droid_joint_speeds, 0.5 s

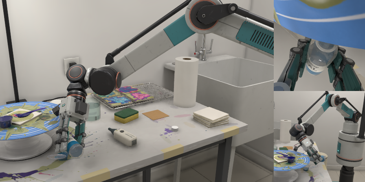R joints -43 69 125 46 99 34, 466 655 75, -60 41 -69, 4 -85 -53, 40. Torso joints 77. Camera -336 911 534, 80 -50 -32, -53 -85 0

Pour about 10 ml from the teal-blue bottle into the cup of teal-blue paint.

[0.00, 0.00, 0.00, 0.00, 0.00, 0.00, 0.68, 0.000]
